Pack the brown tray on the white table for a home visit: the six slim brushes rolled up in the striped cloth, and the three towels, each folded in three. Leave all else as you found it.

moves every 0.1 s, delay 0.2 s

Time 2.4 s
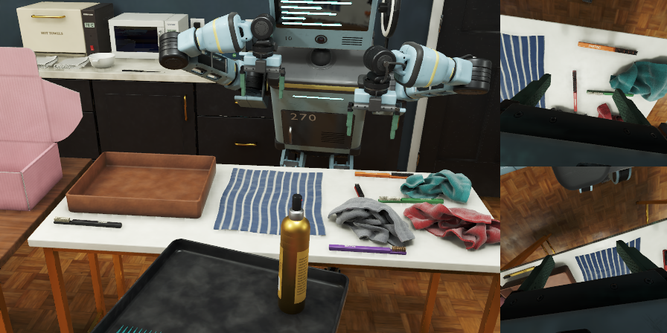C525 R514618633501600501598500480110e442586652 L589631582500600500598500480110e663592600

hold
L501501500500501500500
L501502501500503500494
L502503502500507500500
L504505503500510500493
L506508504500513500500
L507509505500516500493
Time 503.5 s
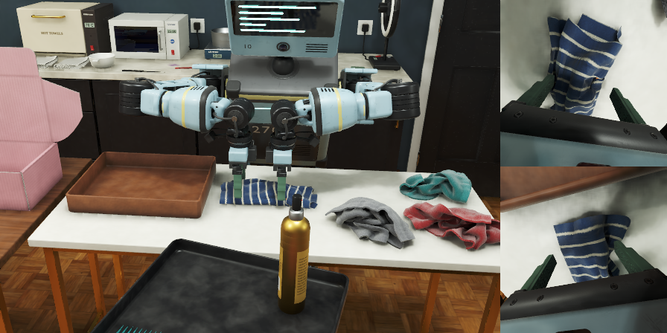C525 R497663559500600501508499600103e424605586 L525662557500600502492502400099e602598562

R500511500 L500511500
R500510500 L500509500
R500508500 L500508500
R500506500 L500506500
R500504500 L500504500
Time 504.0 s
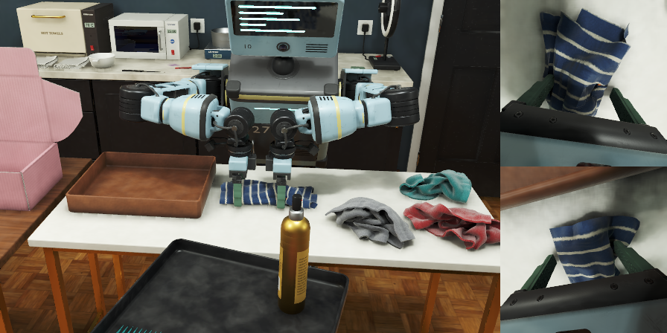C525 R497669559500600501508499600103e424608585 L525668557500600502492502400099e602602561

hold
hold
hold
R500500500500500500497 L500500500500500500497
hold
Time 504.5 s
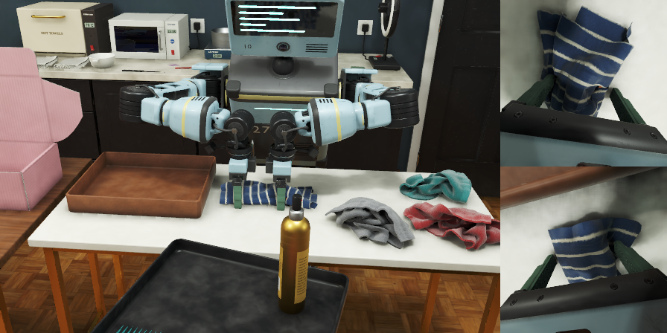C525 R497670559500600501508499600103e424609585 L525669557500600502492502400099e602603561

R500500500500500500497 L500501500500500500497
hold
R500500500500500500497 L500500500500500500497
hold
R500500500500500500497
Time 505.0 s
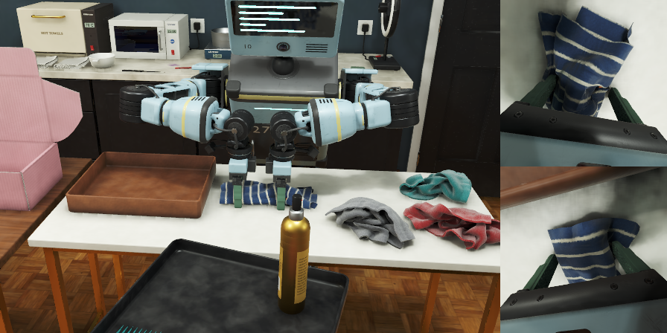C525 R497670559500600502508498600094e424609585 L525669557500600502492502400090e602603561

hold
R500500500500500500497 L500500500500500500497
hold
R500500500500500500497 L500500499500500500497
hold
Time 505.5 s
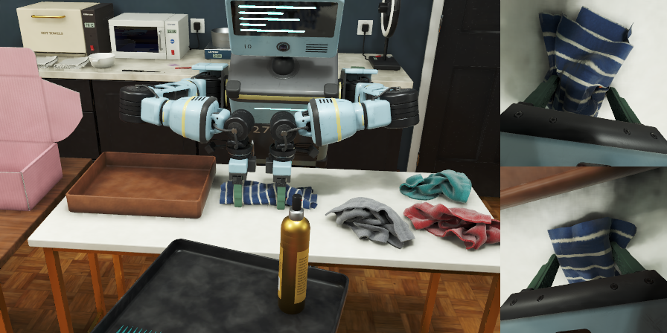C525 R497670559500600502508498600088e424609585 L525669557500600502492502400087e602603561

R500500500500500500497 L500501500500500500497
hold
R500501500500500500497 L500500500500500500497
L500500500
R500500500500500500497
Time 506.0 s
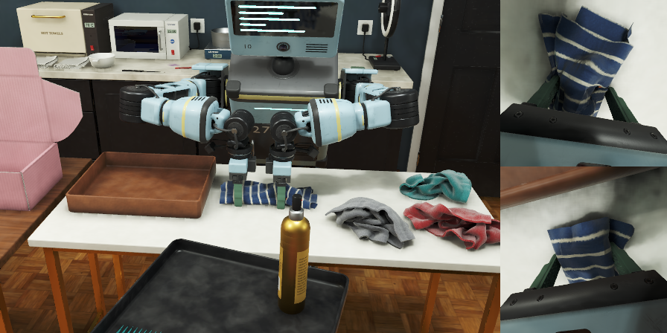C525 R497670559500600502508498600079e424609585 L525669557500600502492502400078e602603561

hold
hold
hold
R500500499500500500497 L500500500500500500497
hold
R500501500500500500497 L500500500500500500497
